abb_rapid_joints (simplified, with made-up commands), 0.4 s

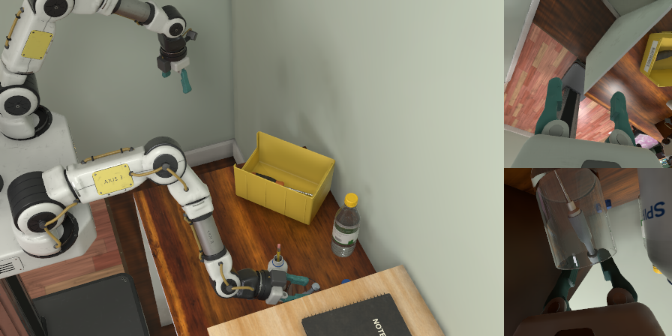R joints -3 77 -34 96 -4 -59 36, 579 -403 103, 91 -24 -34, 26 97 0, 28. L joints -1 23 -8 106 4 52 15, 462 220 264, 0 0 -100, 41 -91 0, 72. Torso joints 710. Camera 187 -1123 1488, 22 61 -76, 94 -34 0
T_ROB_R: MoveAbsJ [-3.1,76.9,-34.2,95.7,-4.0,-58.5,36.2], v10, fine, tool0;
T_ROB_R: g_MoveTo 27.9;
T_ROB_L: MoveAbsJ [-1.1,22.5,-8.2,106.1,4.1,51.6,15.0], v10, fine, tool0;
T_ROB_L: g_MoveTo 72.0;
Set_torso [709.7];

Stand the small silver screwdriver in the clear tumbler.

T_ROB_R: MoveAbsJ [-5.6,71.0,-35.1,108.0,-5.1,-64.6,35.6], v150, fine, tool0;
